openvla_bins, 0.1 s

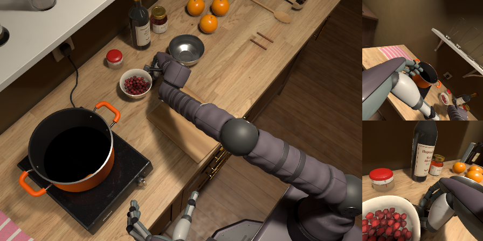R -118 -186 1418, -45 32 83, 8 -91 40, 0, tips 17 31 121, 18 48 123, 7 36 70, -9 34 60, -22 34 55. L -35 176 789, -9 -65 76, 98 -19 -5, 114, tips 15 24 137, 21 -109 141, 4 -109 141, -13 -110 136, -28 -111 118. Camera 1190, 3 -45 -89

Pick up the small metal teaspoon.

129 123 122 128 124 134 1 128 128 128 128 128 128 128 128 129 128 128 129 128 128 128 128 128 128 128 128 128 255 128 128 128 128 128 128 128 128 128 128 128 128 128 128 128
